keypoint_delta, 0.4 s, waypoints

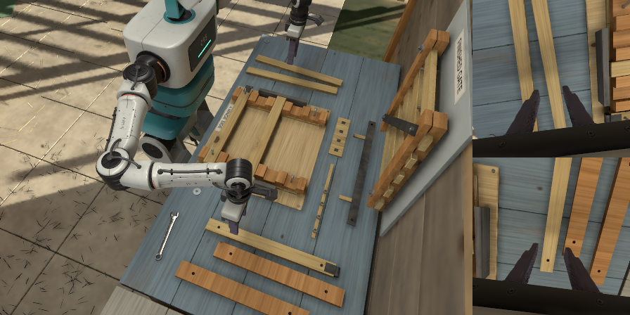R 8 909 421, 0 100 0, -36 0 -93, 54. L 240 895 1172, 0 100 -1, -36 -1 -93, 48. Base. Camera 1023, 0 81 58, 100 0 0

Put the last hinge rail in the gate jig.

R537569486501500500501500500 L500500500 B500500500
